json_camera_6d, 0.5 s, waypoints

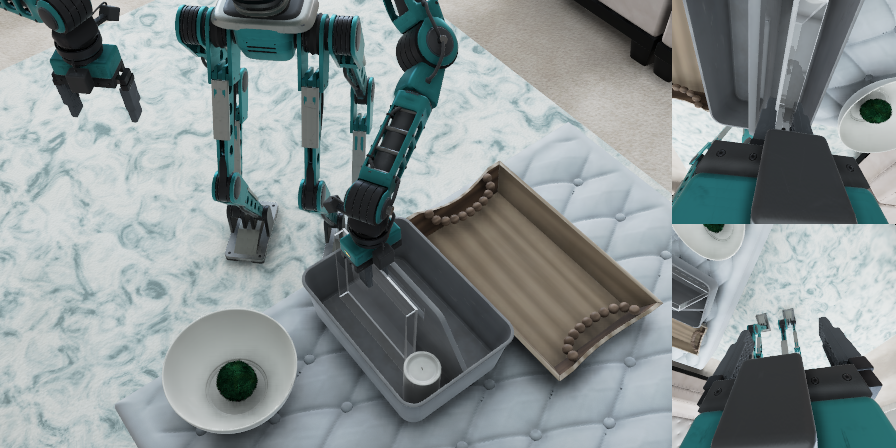R -382 -190 1335, 5 60 80, -98 -10 14, 94. L 68 89 1446, 9 59 80, -82 50 -28, 24. Camera 1430, -5 -60 -80
{"right": {"position": [-0.382, -0.190, 1.335], "rotation": [-0.167, 0.794, -0.584, -0.984, -0.102, 0.143], "gripper": 0.094}, "left": {"position": [0.068, 0.089, 1.446], "rotation": [0.571, 0.632, -0.524, -0.816, 0.504, -0.282], "gripper": 0.024}}

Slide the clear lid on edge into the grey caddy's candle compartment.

{"right": {"position": [-0.382, -0.190, 1.335], "rotation": [-0.167, 0.794, -0.584, -0.984, -0.102, 0.143], "gripper": 0.094}, "left": {"position": [0.068, 0.095, 1.454], "rotation": [0.572, 0.631, -0.524, -0.816, 0.505, -0.282], "gripper": 0.000}}
